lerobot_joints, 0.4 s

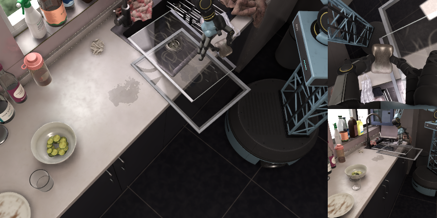R joints 55 59 54 117 -37 63 8, 487 -68 934, -47 25 -85, 86 32 -39, 40, tips 0 -33 176, 30 123 158, 0 31 178, -30 117 163. Torso joints 598. Camera 825 953 2289, -3 -44 -90, -100 0 3
{"j1.pos": 55.5, "j2.pos": 58.9, "j3.pos": 53.7, "j4.pos": 116.7, "j5.pos": -37.1, "j6.pos": 63.1, "j7.pos": 7.8, "grip.pos": 26, "thumb_x.pos": 0.0, "thumb_y.pos": -32.7, "thumb_z.pos": 176.2, "index_x.pos": 30.3, "index_y.pos": 123.1, "index_z.pos": 158.5, "middle_x.pos": 0.0, "middle_y.pos": 30.7, "middle_z.pos": 178.4, "ring_x.pos": -30.3, "ring_y.pos": 117.2, "ring_z.pos": 163.4, "t1.pos": 598.2}

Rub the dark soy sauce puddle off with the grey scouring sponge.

{"j1.pos": 56.4, "j2.pos": 57.6, "j3.pos": 52.8, "j4.pos": 122.1, "j5.pos": -43.0, "j6.pos": 70.8, "j7.pos": -1.9, "grip.pos": 24, "thumb_x.pos": 0.0, "thumb_y.pos": -30.5, "thumb_z.pos": 175.4, "index_x.pos": 30.3, "index_y.pos": 123.4, "index_z.pos": 158.3, "middle_x.pos": 0.0, "middle_y.pos": 28.4, "middle_z.pos": 178.3, "ring_x.pos": -30.3, "ring_y.pos": 122.9, "ring_z.pos": 158.0, "t1.pos": 597.4}
